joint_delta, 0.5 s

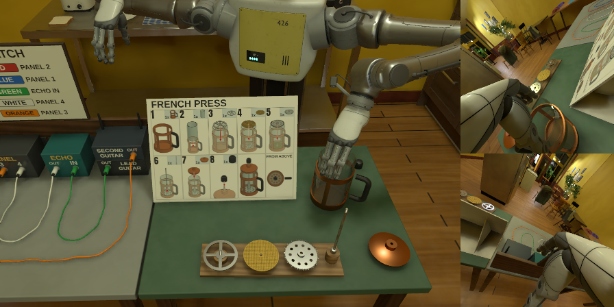R joints -9 89 50 123 -86 94 -150, 383 -412 325, 0 0 -100, 100 0 0, 104, tips 9 -10 133, 25 112 135, 7 113 135, -11 113 131. L joints 67 90 -62 128 -108 58 -132, 498 267 156, 0 0 -100, -97 25 0, 104, tips 9 10 133, 24 -111 135, 6 -112 136, -11 -112 132. Torso joints 666. Base. Camera 1242 217 803, -71 -23 -67, -30 95 -2

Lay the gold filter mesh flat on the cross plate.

L571386495390499577520499t500499501i500500500m500500500r500500500 B500500500
